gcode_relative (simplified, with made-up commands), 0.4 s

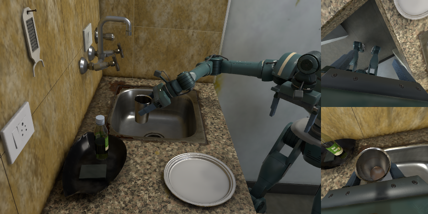R 579 -551 960, 63 -51 -59, -62 -78 1, 67. L 347 -64 1059, 0 0 -100, 0 -100 0, 110. Camera 1224 161 1554, -62 -58 -52, -71 70 7

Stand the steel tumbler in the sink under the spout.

T1 G91 G1 X-37.1 Y-73.6 Z-48.1 A-0.5 B-0.3 C-4.6 S56.7
